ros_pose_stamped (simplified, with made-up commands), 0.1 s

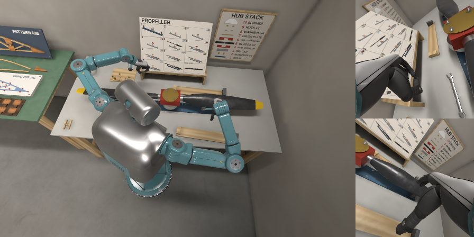R 450 -289 294, 0 0 -100, 97 26 0, 96, tips 15 -22 118, 21 115 118, 4 117 120. L 499 327 215, 1 1 -100, -87 49 0, 4, tips 18 -34 106, 18 -59 108, 7 -45 63. Base. Camera -155 -367 1199, 42 23 -88, 55 -83 4
right_pose: {position: {x: 0.4504, y: -0.2888, z: 0.2942}, orientation: {x: -0.608, y: -0.794, z: -0.002, w: 0.000}}
right_gripper: {position: 0.0960}
right_thumb: {thumb_x: 0.0148, thumb_y: -0.0224, thumb_z: 0.1179}
right_index: {index_x: 0.0210, index_y: 0.1155, index_z: 0.1184}
right_middle: {middle_x: 0.0041, middle_y: 0.1167, middle_z: 0.1196}
left_pose: {position: {x: 0.4995, y: 0.3270, z: 0.2147}, orientation: {x: -0.505, y: 0.863, z: 0.002, w: 0.006}}
left_gripper: {position: 0.0036}
left_thumb: {thumb_x: 0.0176, thumb_y: -0.0336, thumb_z: 0.1062}
left_index: {index_x: 0.0182, index_y: -0.0591, index_z: 0.1076}
left_middle: {middle_x: 0.0066, middle_y: -0.0452, middle_z: 0.0632}
base: {forward: 0.0000, left: 0.0000, turn_left: 0.000}

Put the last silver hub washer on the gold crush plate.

right_pose: {position: {x: 0.4507, y: -0.2893, z: 0.2933}, orientation: {x: -0.608, y: -0.794, z: -0.001, w: 0.000}}
right_thumb: {thumb_x: 0.0149, thumb_y: -0.0226, thumb_z: 0.1178}
left_pose: {position: {x: 0.4843, y: 0.2717, z: 0.2157}, orientation: {x: -0.375, y: 0.927, z: -0.002, w: 0.000}}
left_gripper: {position: 0.0000}
left_thumb: {thumb_x: 0.0180, thumb_y: -0.0394, thumb_z: 0.1032}
left_index: {index_x: 0.0193, index_y: -0.0546, index_z: 0.1048}
left_middle: {middle_x: 0.0066, middle_y: -0.0444, middle_z: 0.0637}
base: {forward: -0.0002, left: 0.0000, turn_left: 0.000}
